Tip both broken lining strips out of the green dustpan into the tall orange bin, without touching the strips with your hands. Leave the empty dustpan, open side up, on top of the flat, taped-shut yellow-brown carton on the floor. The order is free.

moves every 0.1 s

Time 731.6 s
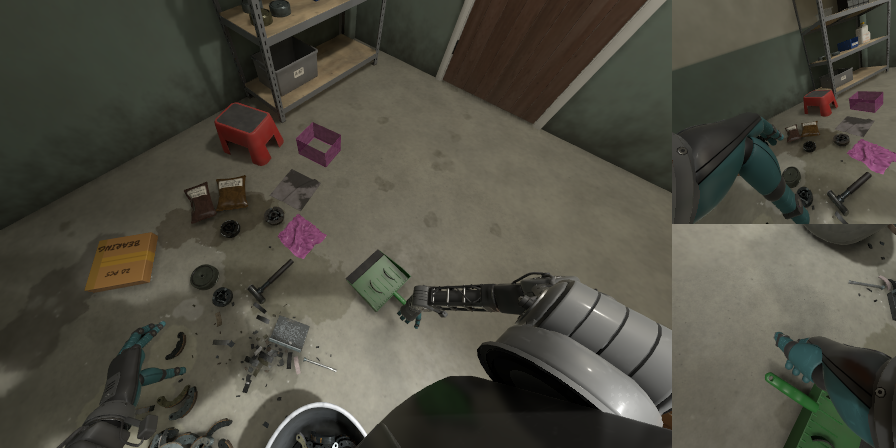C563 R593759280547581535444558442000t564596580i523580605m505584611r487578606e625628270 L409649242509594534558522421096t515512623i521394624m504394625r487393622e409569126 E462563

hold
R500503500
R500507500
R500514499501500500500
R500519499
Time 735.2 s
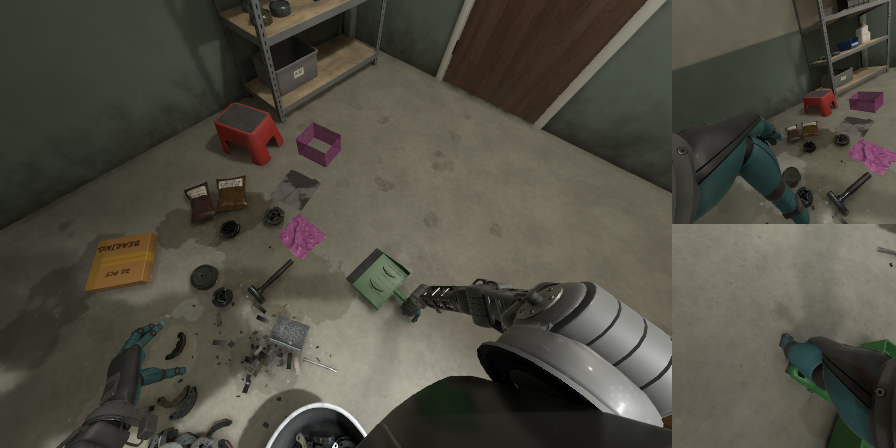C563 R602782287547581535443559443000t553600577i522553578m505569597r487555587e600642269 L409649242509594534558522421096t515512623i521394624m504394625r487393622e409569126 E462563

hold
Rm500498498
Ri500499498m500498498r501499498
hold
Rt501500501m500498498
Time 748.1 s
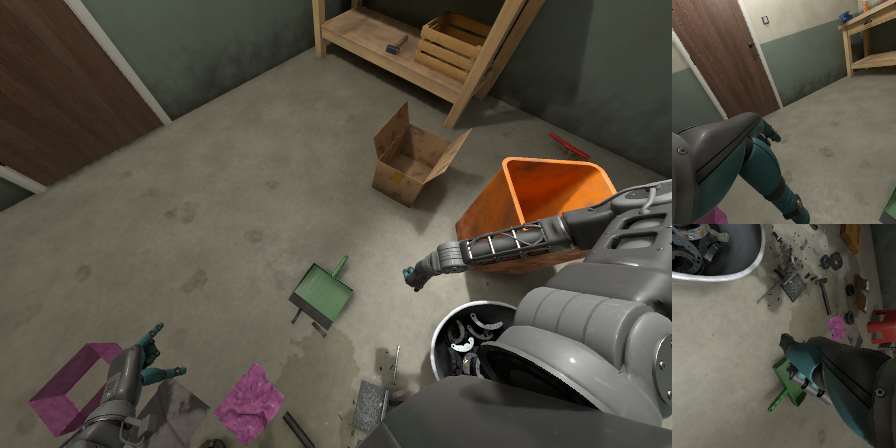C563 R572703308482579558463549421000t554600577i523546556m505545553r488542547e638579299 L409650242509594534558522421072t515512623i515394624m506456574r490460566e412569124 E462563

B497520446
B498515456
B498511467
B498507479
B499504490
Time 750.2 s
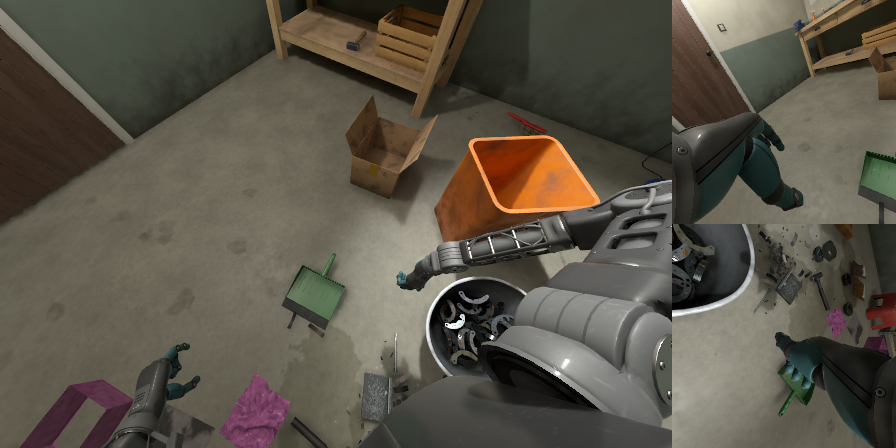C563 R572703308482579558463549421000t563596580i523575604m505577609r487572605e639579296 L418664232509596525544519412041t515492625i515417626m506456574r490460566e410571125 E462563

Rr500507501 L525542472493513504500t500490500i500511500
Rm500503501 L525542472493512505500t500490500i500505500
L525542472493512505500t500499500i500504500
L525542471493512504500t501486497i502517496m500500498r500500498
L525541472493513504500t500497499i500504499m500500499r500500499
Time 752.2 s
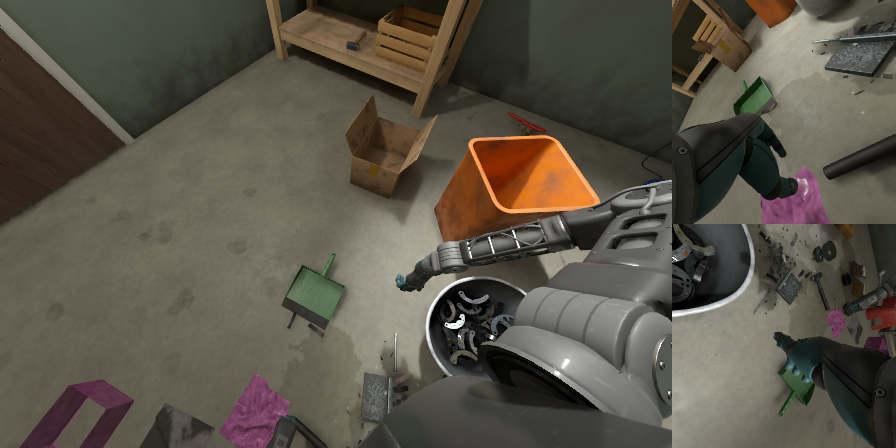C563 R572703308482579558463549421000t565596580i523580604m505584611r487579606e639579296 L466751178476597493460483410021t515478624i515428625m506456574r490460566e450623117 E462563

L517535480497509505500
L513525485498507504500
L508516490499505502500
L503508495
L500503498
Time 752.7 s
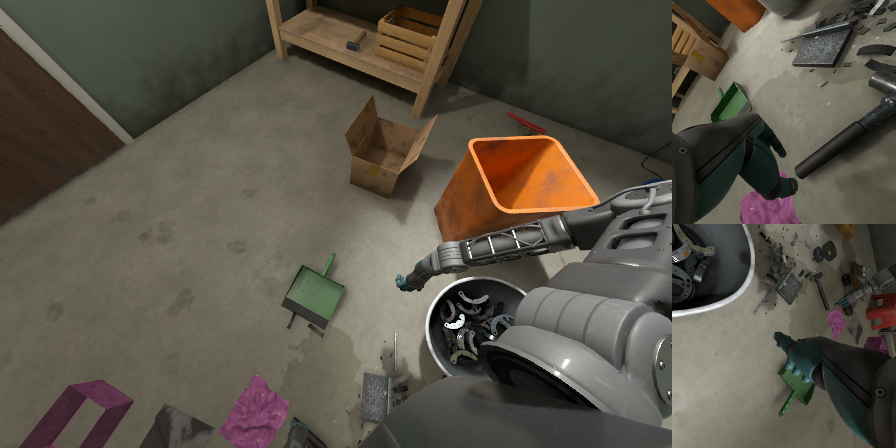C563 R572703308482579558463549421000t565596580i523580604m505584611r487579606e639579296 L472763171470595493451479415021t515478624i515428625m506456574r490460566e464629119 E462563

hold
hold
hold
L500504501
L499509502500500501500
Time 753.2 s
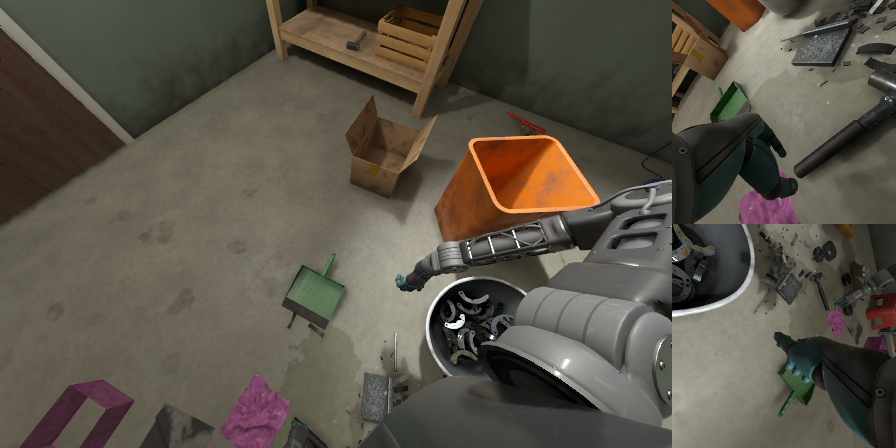C563 R572703308482579558463549421000t565596580i523580604m505584611r487579606e639579296 L471764171470595493452478415021t515478624i515428625m506456574r490460566e465629120 E462563

L499517503500499501500
L501523503
L502526503
L501526503
L500522502500499500500
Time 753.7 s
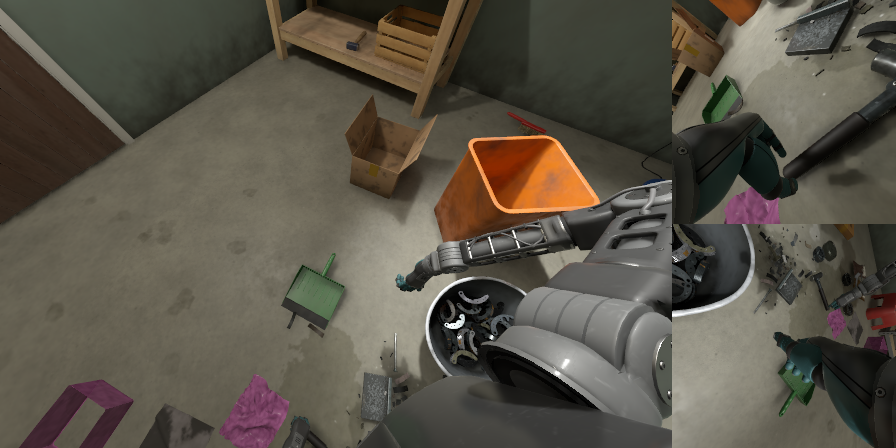C563 R572703308482579558463549421000t565596580i523580604m505584611r487579606e639579296 L471775172469595493452478415021t515478624i515428625m506456574r490460566e477637129 E462563

L500518501
L499515499
L500513499499500500500
L500511500
L501510501
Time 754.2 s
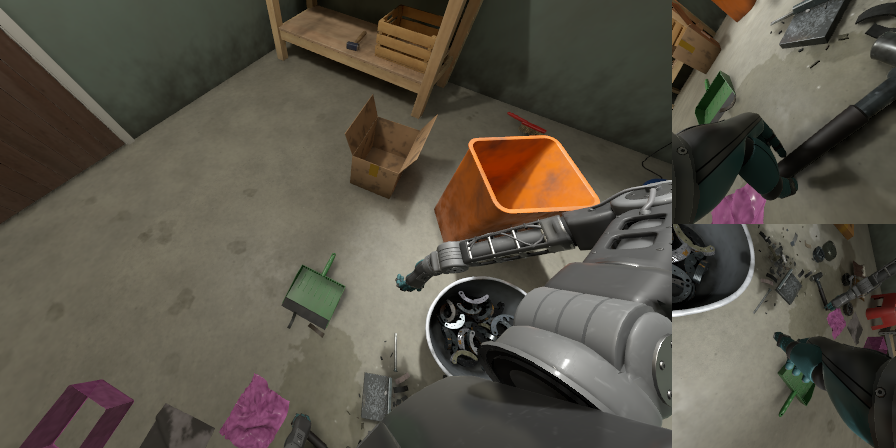C563 R572703308482579558463549421000t565596580i523580604m505584611r487579606e639579296 L471782172469595492453478415021t515478624i515428625m506456574r490460566e481643140 E462563

L500507500
L501505500
hold
Lt500495500i500503500
Li500503501
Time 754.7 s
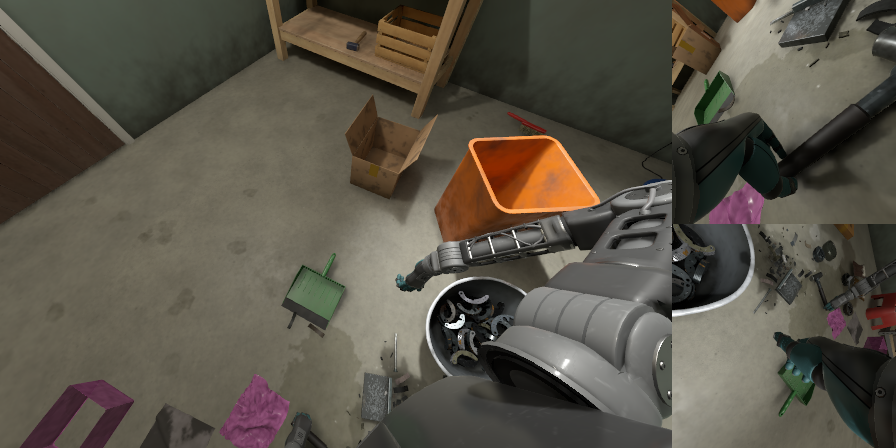C563 R572703308482579558463549421000t565596580i523580604m505584611r487579606e639579296 L472783173470595493453479414018t515476624i515431625m506456574r490460566e482644144 E462563

Lt500495500
Lt501500500i500503501
Li500505500
Li501506500
Lt500499500i501507500
Li501507500
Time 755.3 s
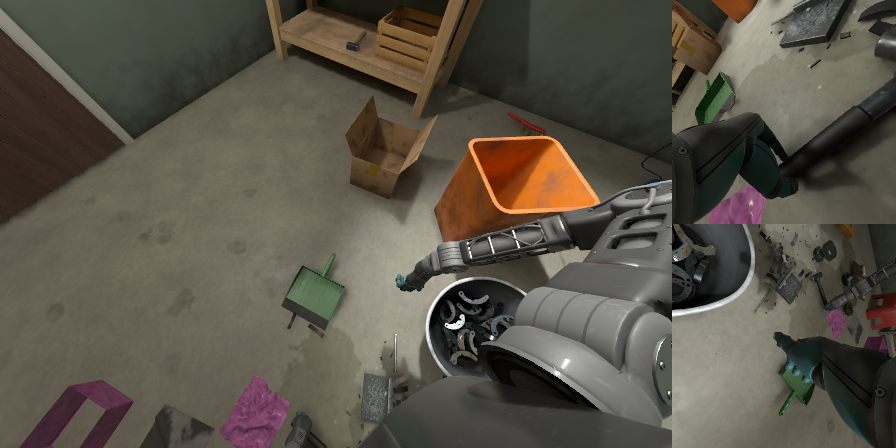C563 R572703308482579558463549421000t565596580i523580604m505584611r487579606e639579296 L472783174470595494453479414018t515479625i515435626m506456574r490460566e482644143 E462563

Li501508500
Li501509499
Li501511499
Li502511498
Lt500496499
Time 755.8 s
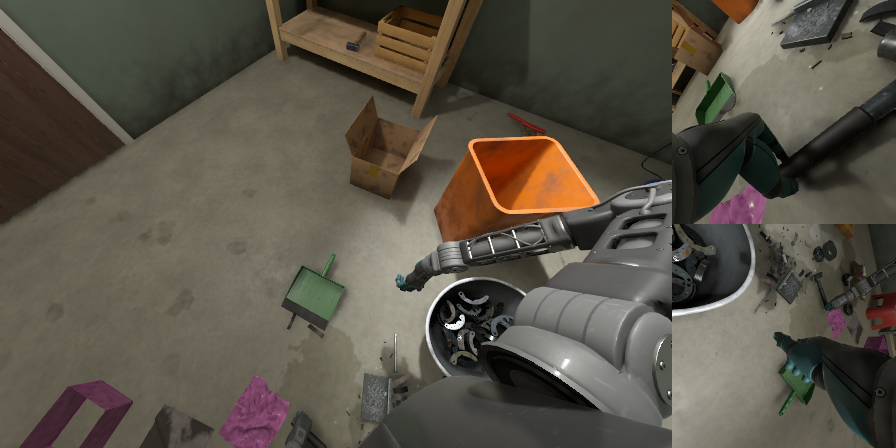C563 R572703308482579558463549421000t565596580i523580604m505584611r487579606e639579295 L472783174470595494453480414016t515479625i515439627m506456574r490460566e482644143 E462563

Lt501480496i504521492m500500499r500500498
Lt503465488i507535482m500500497r500500497
Lt505456481i510544473
Lm500500497r500500497
Li510544473m500500497r500500497
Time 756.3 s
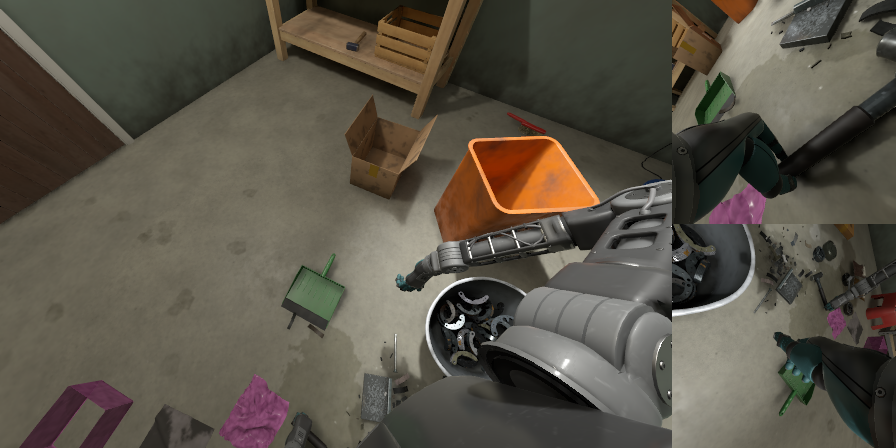C563 R572703308482579558463549421000t565596580i523580604m505584611r487579606e639579296 L472783174470595494453479414012t514475624i515440627m506456570r490460562e482644143 E462563

Lm500500497r500500497
Lm500500497r500500497
hold
Lt506460482m500500497r500499497
hold
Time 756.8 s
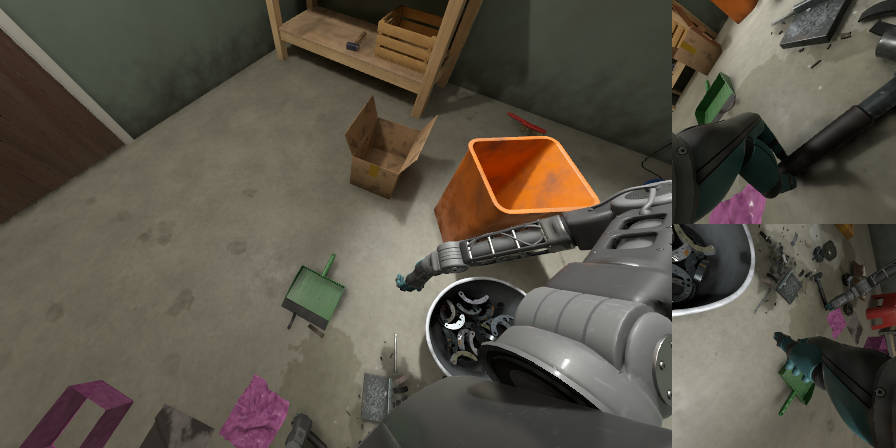C563 R572703308482579558463549421000t565596580i523580604m505584611r487579606e639579296 L472783174470595494453479414012t515474624i515439627m507456566r490459558e482644143 E462563

Lm500500497e495501502
L496502494m500500497r499499499e490501500
Le488500500
Le488501500
Le489501501
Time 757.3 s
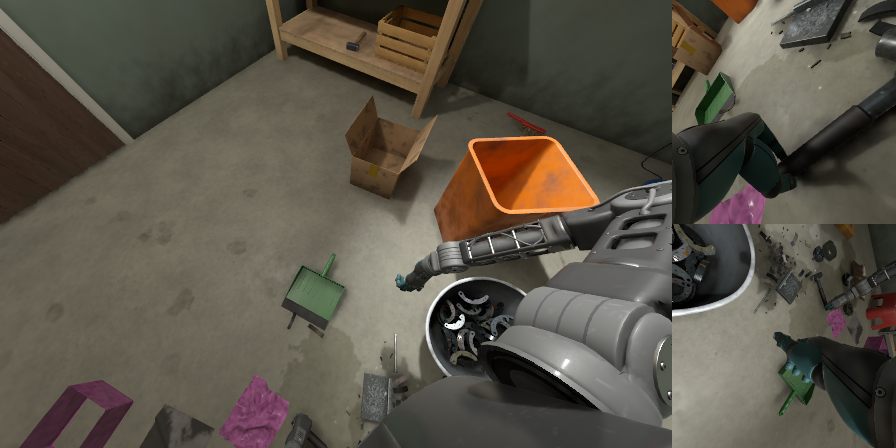C563 R572703308482579558463549421000t565596580i523580604m505584611r487579606e639579295 L472783174470595494453479414012t515474624i515439627m507456563r489458556e478644142 E462563

Le489501501
Le489501502
Le490501502
Le491501503
Le491501503
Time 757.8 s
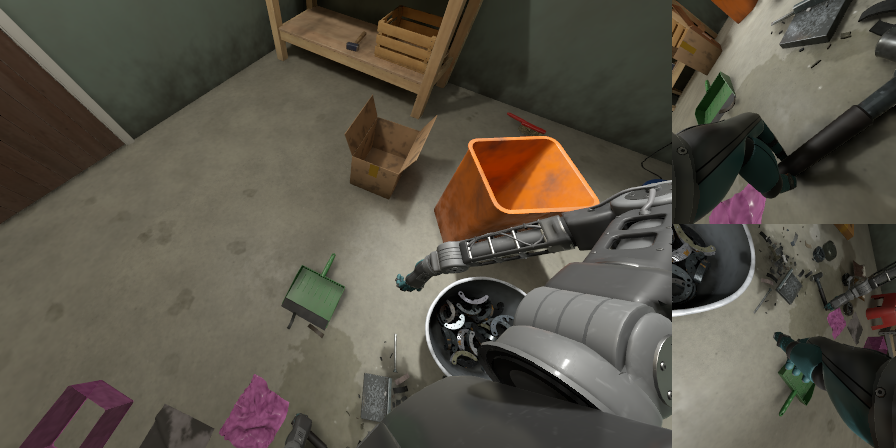C563 R572703308482579558463549421000t565596580i523580604m505584611r487579606e639579296 L472783174470595494453479414012t515474624i515439627m507456563r489458556e473644142 E462563

Le491501503
Le491501503
Le491501504
Le491501505
L496503495e491501505
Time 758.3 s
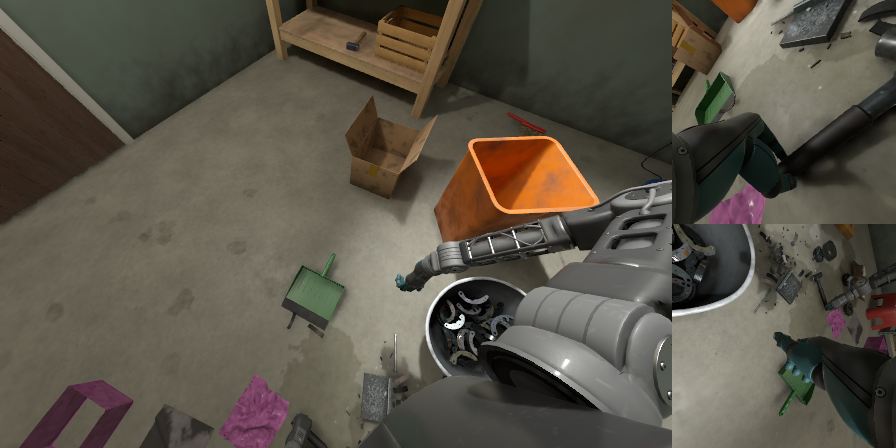C563 R572703308482579558463549421000t565596580i523580604m505584611r487579606e639579296 L472783174470595494453479414012t515474624i515439627m507456563r489458556e468644143 E462563

Le491501505
Le491501506
Le491501508
Le490501509
Le490501509
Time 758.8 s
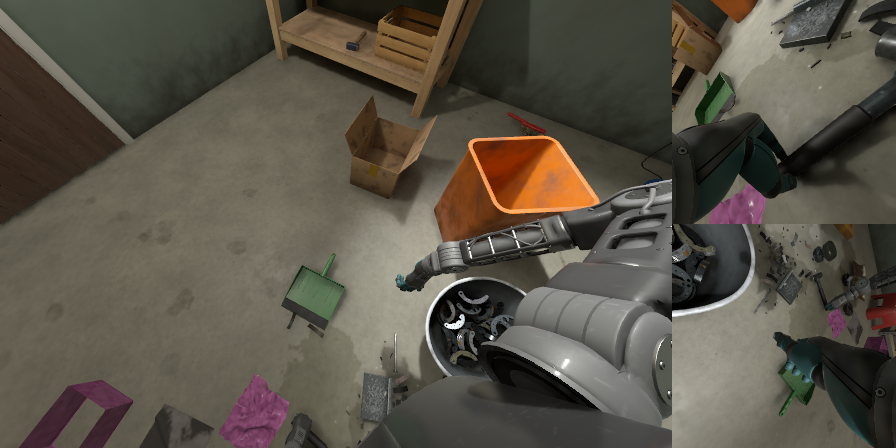C563 R572703308482579558463549421000t565596580i523580604m505584611r487579606e639579296 L472783174470595494453479414012t515474624i515440627m507456563r489458556e463643145 E462563

Le490501510
Le491501511
L496502495e491501510
L496498494499499501500e493498501
L497493493500499502500e494495489
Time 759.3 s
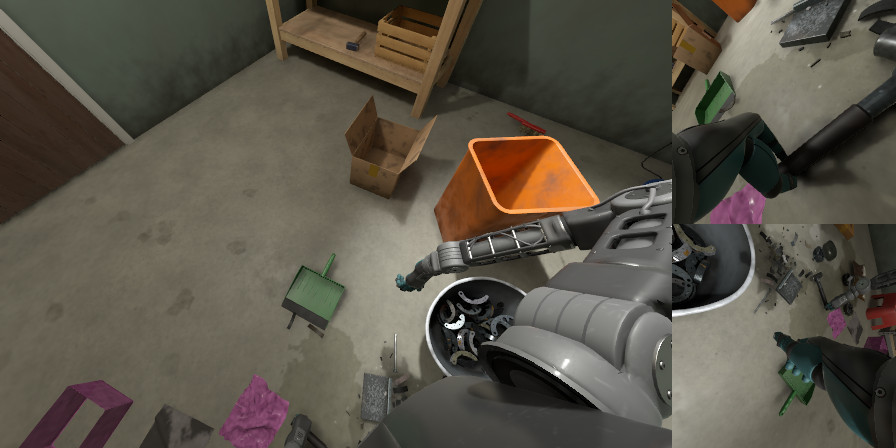C563 R572703308482579558463549421000t565596580i523580604m505584611r487579606e639579296 L471783173469595493453479414012t515474624i515439627m507456563r489458556e458643148 E462563

L499484492501498503500i511546472m500499500r500499499e494489473
L501475493501498503500t505466487i509541478m500499499e494483462
L503466492502497504500t503474492i506534485r500499499e496478455
L506462492504497505500t503471490i507536482
L508461492505497505500t503466487i508539479
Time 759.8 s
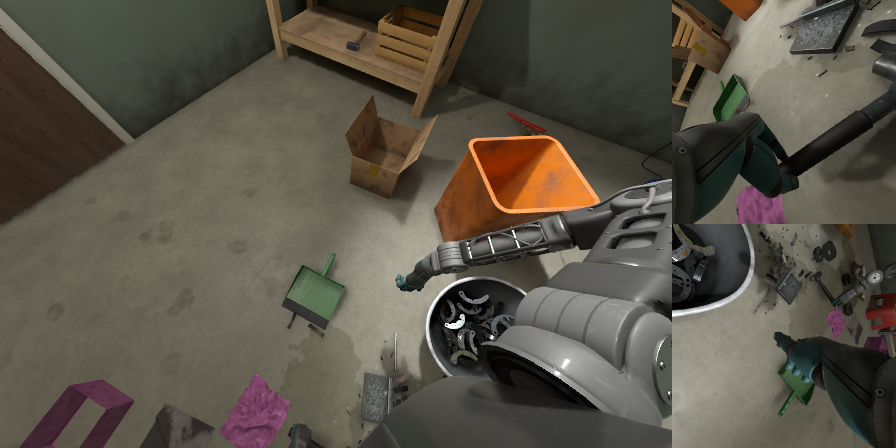C563 R572703308482580558463549421000t565596580i523580604m505584611r487579606e639579296 L473768170463593495459479411013t517476625i516441627m507455562r489457555e456635130 E462563

L510462491505497505500t503461484i509542476
L512463491505497505500t503458481i510544472
L515465490506498504500
L518467489506498504500t502458481m500500501
L521469487506498504500i510545472
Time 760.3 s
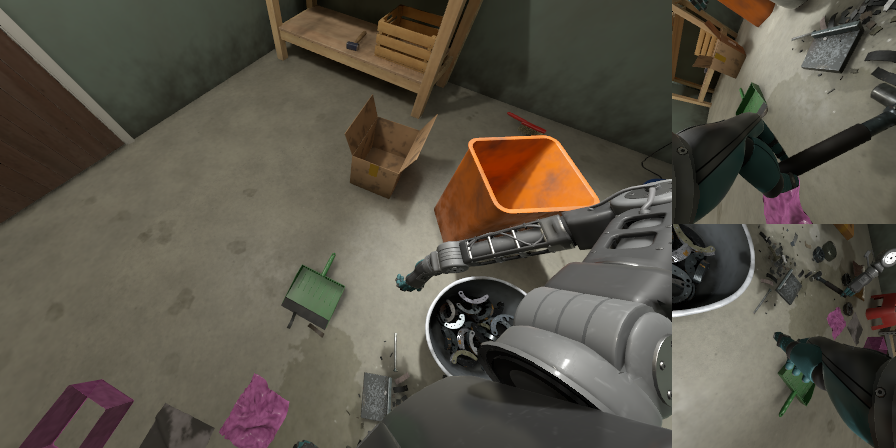C563 R572703308482579558463549421000t565596580i523580604m505584611r487579606e639579296 L480750164456590502464484408012t518475624i515440627m507455562r489457555e457624116 E462563

L524470485506498504500
L526473483506498503500
L528476481506499503500t501460482
L529479480506499503500
L531482479506499503500e513498494
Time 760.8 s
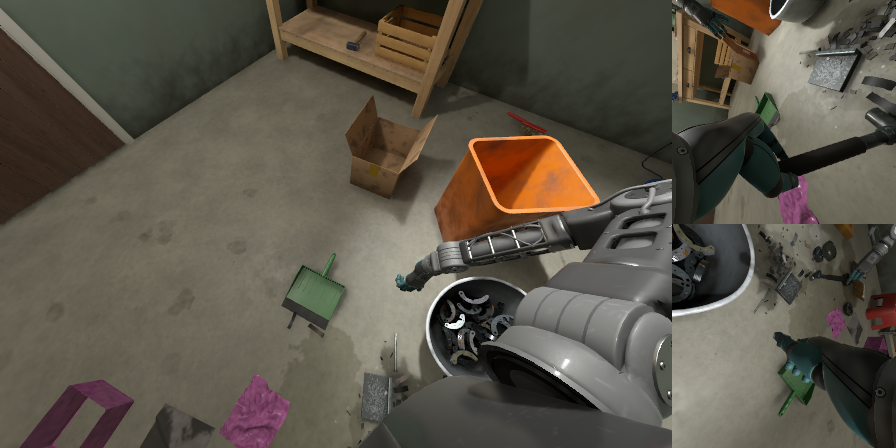C563 R572703308482579558463549421000t565596580i523580604m505584611r487579606e639579296 L494738156450586510468492406012t518474624i515439627m507455563r489457555e462619110 E462563

L532484478506499503500
L534487477506500503500
L535489475505500503500
L534492475505500503500t501462483i510548471
L532492476505501502500e522506503
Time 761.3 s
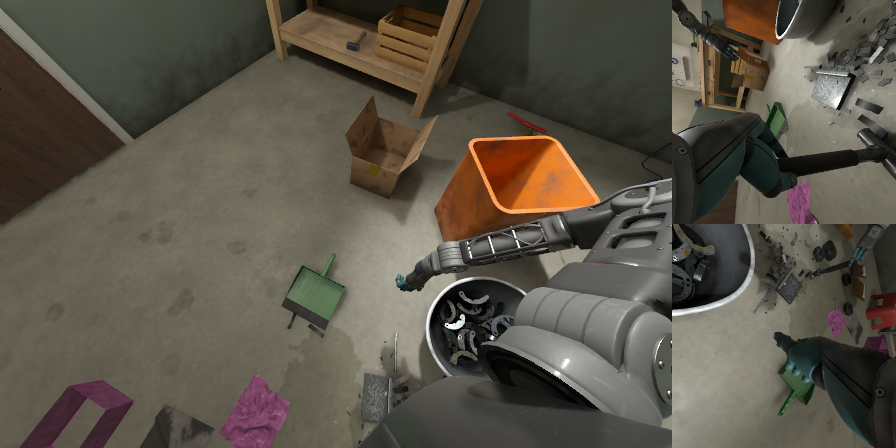C563 R572703308482579558463549421000t565596580i523580604m505584611r487579606e639579296 L510731146445581519469501405011t517473624i515438627m507455563r489457555e472619108 E462563

L526488480504501502500e514503502
L518483486502501502500
L509475493501501501500
L503470500
L496470508500504500500
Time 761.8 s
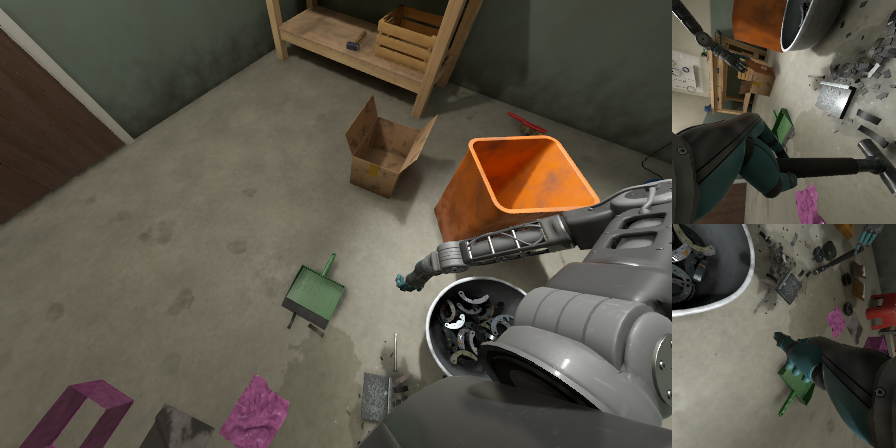C563 R572703308482579558463549421000t565596580i523580604m505584611r487579606e639579296 L516721143443579523467504406011t516473624i516438627m507455563r489457555e474617106 E462563

L489476517500507500500
L481485528500511500500i510549470
L475492536500514500500
L472496540501516500500e461497508
L472498541501516500500e463497510
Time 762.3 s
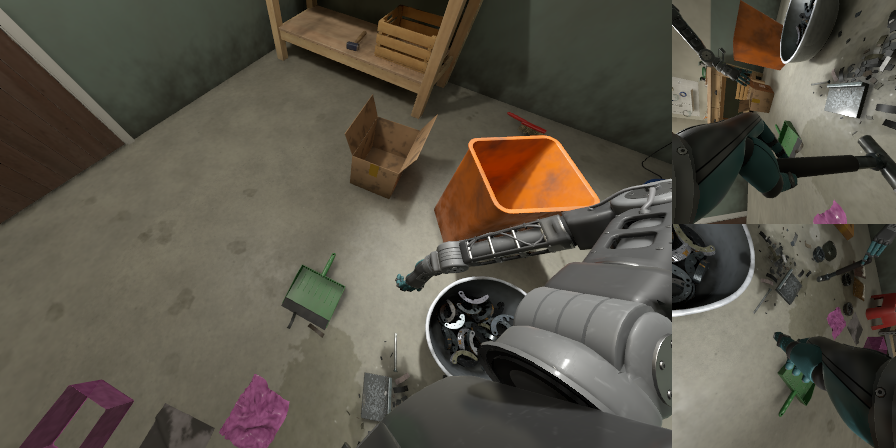C563 R572703308482579558463549421000t565596580i523580604m505584611r487579606e639579296 L506716158449579535448504415011t516473624i516438627m507455563r489457555e458612105 E462563

L471499541500516500500e467495509
L472498541500516499500e470493508
L473497540500517499500
L472497540500517500500
L471497541500516500500
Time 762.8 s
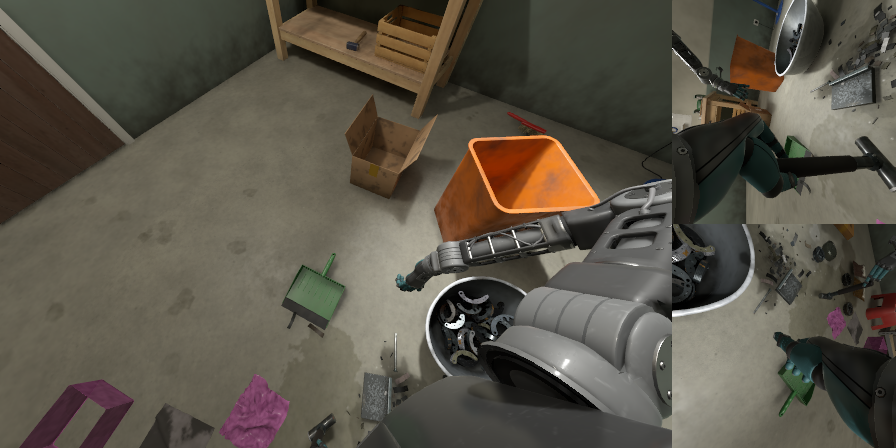C563 R572703308482579558463549421000t565596580i523580604m505584611r487579606e639579296 L492716179461579547426504433011t517473624i515438627m507455563r489457555e443609110 E462563

L471497542500516500500t500463484
L471498542500516500500
L471498542500516500500
L471498542500516499500
L472497540500516499500
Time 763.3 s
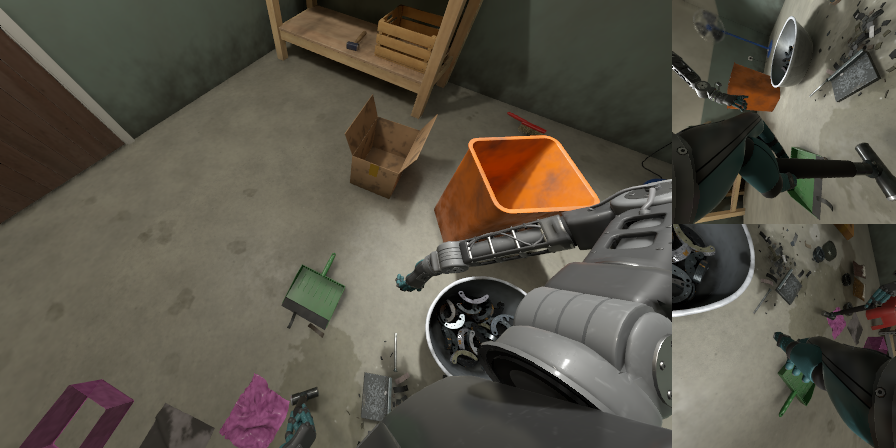C563 R572703308482579558463549421000t565596580i523580604m505584611r487579606e639579296 L478716201476579557410504456012t515473624i515438627m507455563r489457555e430609119 E462563

L475498535499514500500
L479498530499512500500
L481498527500510500500e473497536
L480497527500510500500e474495538
L481497528500510500500e476494541
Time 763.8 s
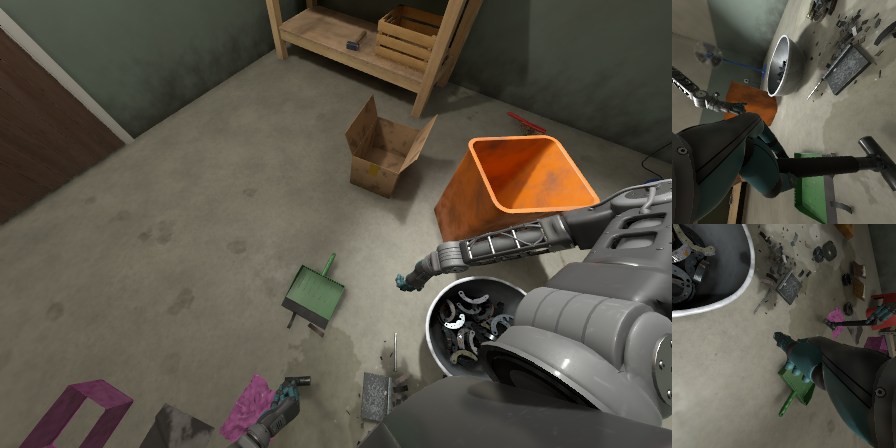C563 R572703308482579558463549421000t565596580i523580604m505584611r487579606e639579296 L468717215488579560403504475012t515473624i515438627m507455563r489457555e415608137 E462563

L480496529500511500500e476491544
L478497533500512500500e478490550
L475499536500513500500
L475501535499512500500
L476503531499511501500
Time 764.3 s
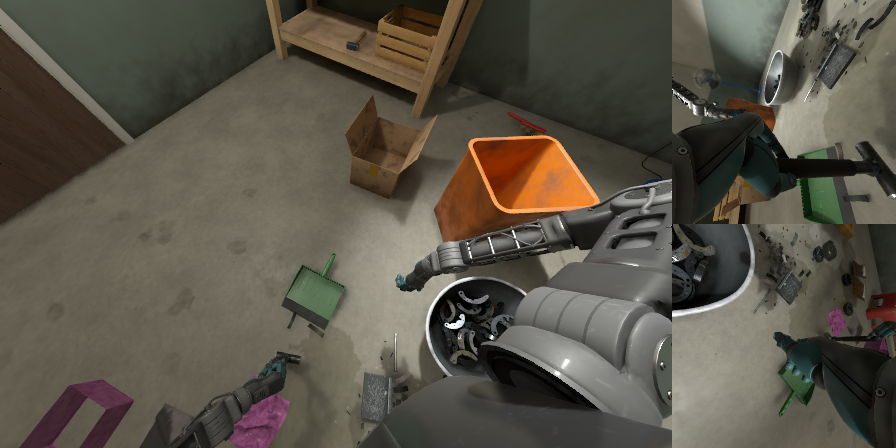C563 R572703308482579558463549421000t565596580i523580604m505584611r487579606e639579296 L458718231501579561400504496012t515473624i515438627m507455563r489457555e404604162 E462563

L480505526499509501500
L483507522500508500500
L485507518500507500500
L487506516500506501500
L490504512499504501500e503504513
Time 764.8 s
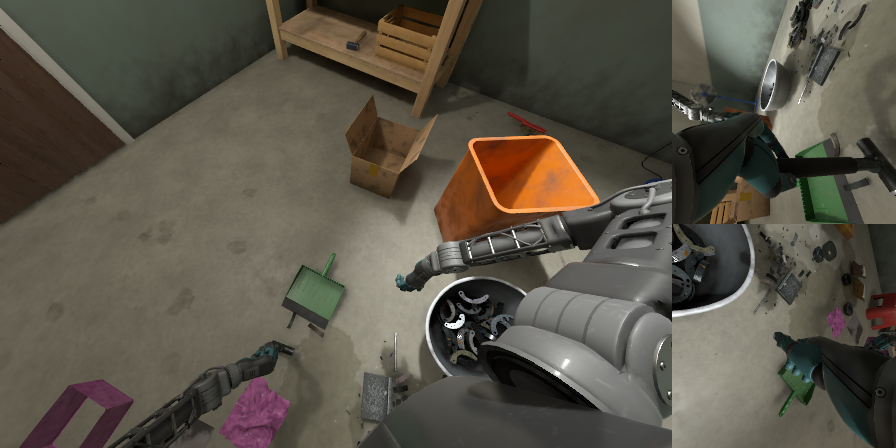C563 R572703308482579558463549421000t565596580i523580604m505584611r487579606e639579296 L450722241508579561400504509012t515473624i515438627m507455563r489457555e404603179 E462563

L493502508499503500500e502503505
L495500504
hold
hold
hold
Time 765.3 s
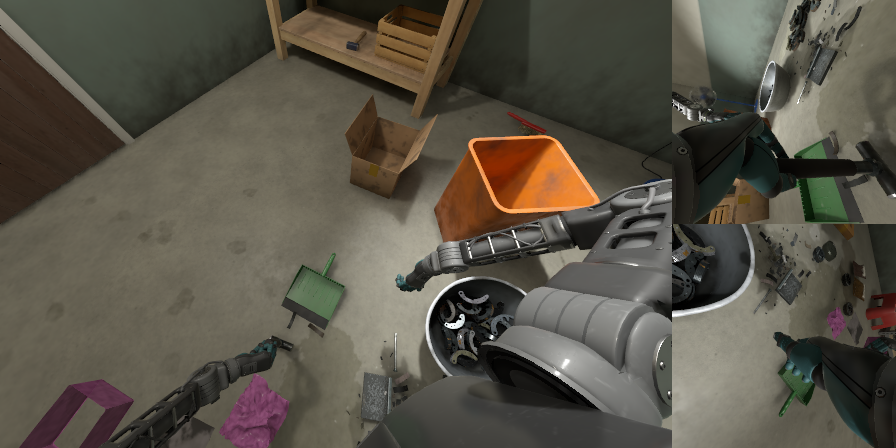C563 R572703308482579558463549421000t565596580i523580604m505584611r487579606e639579296 L449723243510579560401504511012t515473624i515438627m507455563r489457555e405605181 E462563

L499498500500500501500
L500499501
L501501503
L502501505
L502501505
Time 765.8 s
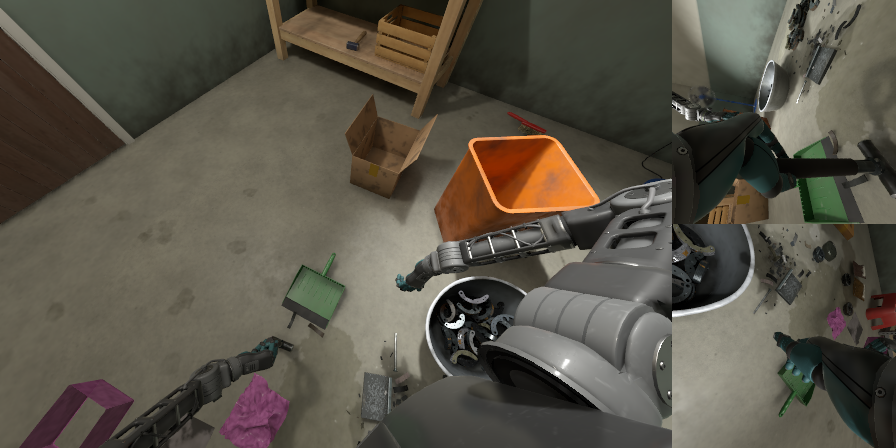C563 R572703308482579558463549421000t565596580i523580604m505584611r487579606e639579296 L449724244509579560401504511012t515473624i515438627m507455563r489457555e406606182 E462563

L501501505
L500502504
L501502504
L501502503
L502502503
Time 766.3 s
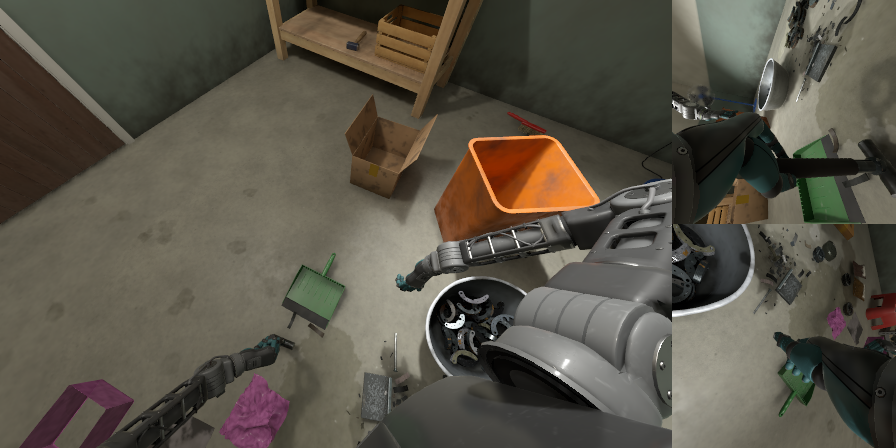C563 R572703308482579558463549421000t565596580i523580604m505584611r487579606e639579296 L450726246509579560401504511012t515473624i515438627m507455563r489457555e407608184 E462563

L502501504
L502501505
L501501505
L500501503
L499500501
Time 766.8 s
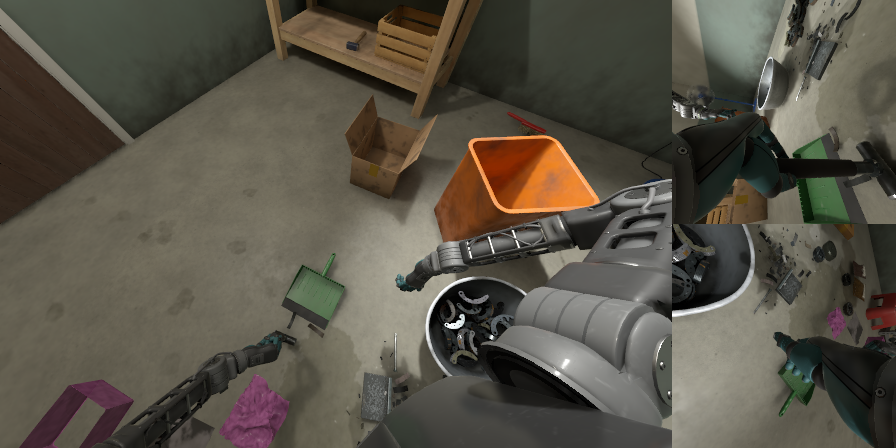C563 R572703308482579558463549421000t565596580i523580604m505584611r487579606e639579296 L451728248509579560401504511012t515473624i515438627m507455563r489457555e409609186 E462563

hold
L499499499
hold
L499499500
L499499501
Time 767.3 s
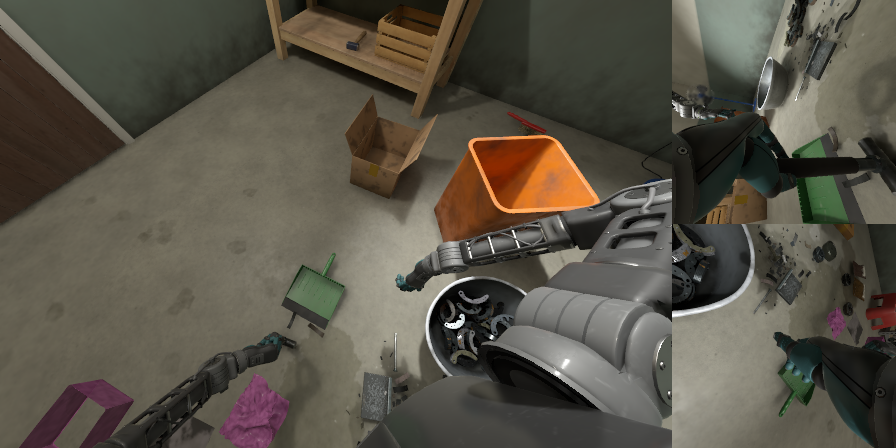C563 R572703308482580558463549421000t565596580i523580604m505584611r487579606e639579296 L451729248509579560401504511012t515473624i515438627m507455563r489457555e409610186 E462563

hold
L500499500
L500499500
L499500500
L499499500
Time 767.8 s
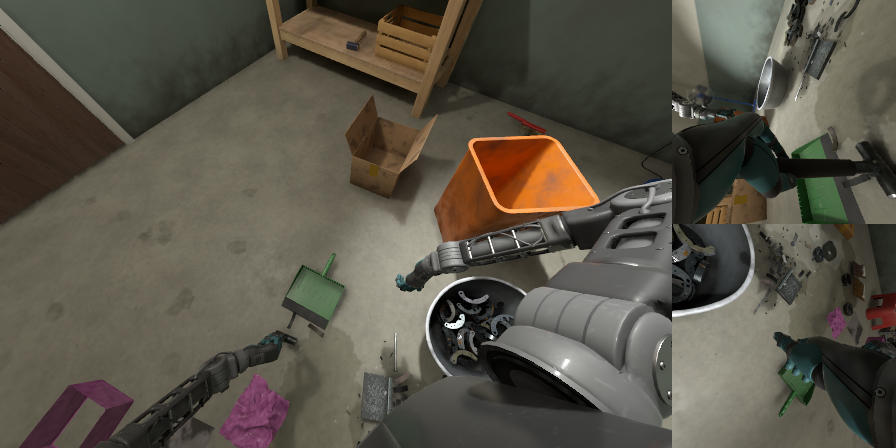C563 R572703308482579558463549421000t565596580i523580604m505584611r487579606e639579296 L451730248509579560401504511012t515473624i515438627m507455563r489457555e409611186 E462563

L499499499
Lt502463484i510549469
L498499500
hold
L499499501
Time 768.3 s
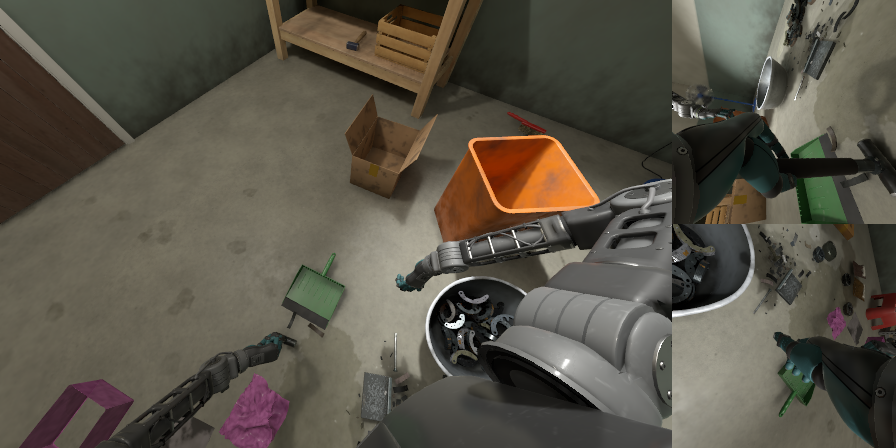C563 R572703308482579558463549421000t565596580i523580604m505584611r487579606e639579296 L451730248509579560401504511012t515474624i516439627m507455563r489457555e410611187 E462563

L500499500
L500500499
hold
L499499499
L499500499
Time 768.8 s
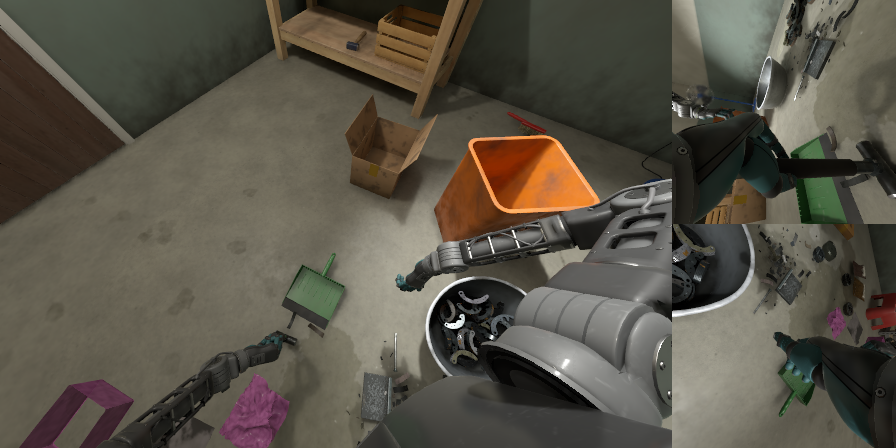C563 R572703308482579558463549421000t565596580i523580604m505584611r487579606e639579296 L451731248509579560401504511012t515474624i516439627m507455563r489457555e410612187 E462563

hold
L500497499
L500497499
hold
hold
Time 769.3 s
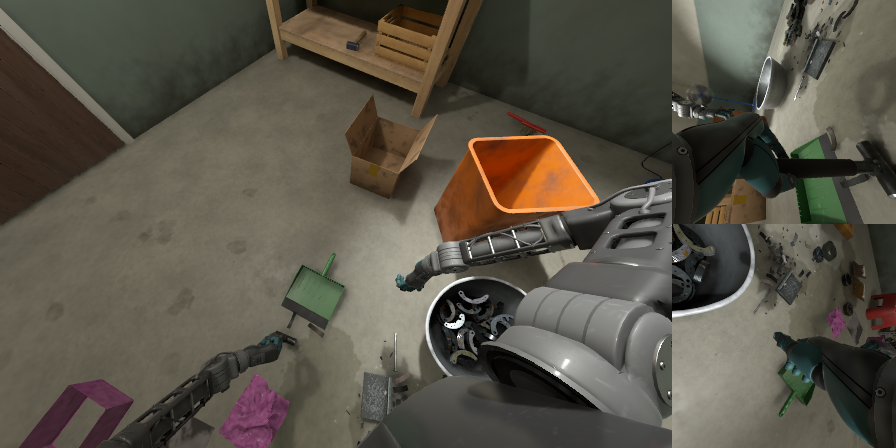C563 R572703308482580558463549421000t565596580i523580604m505584611r487579606e639579296 L451731248509579560401504511012t515474624i516439627m507455563r489457555e410612187 E462563

hold
hold
L500497501
L500497502
L501497505
